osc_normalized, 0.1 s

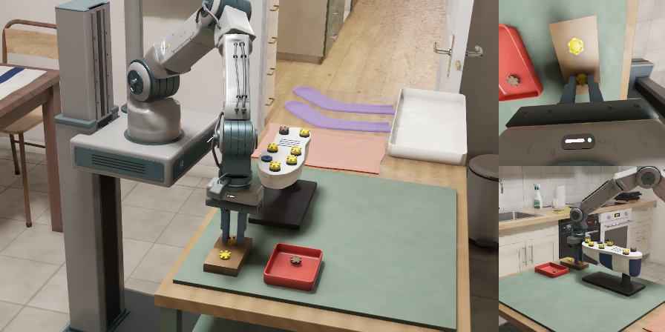R 458 -419 926, 0 -1 -100, -100 -4 0, 21. Base. Camera 940 -1707 1712, -30 86 -41, 94 35 4

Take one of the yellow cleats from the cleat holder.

[0.002, 0.009, 0.068, 0.000, 0.000, 0.056, 1.00, 0.000, 0.000, 0.000]
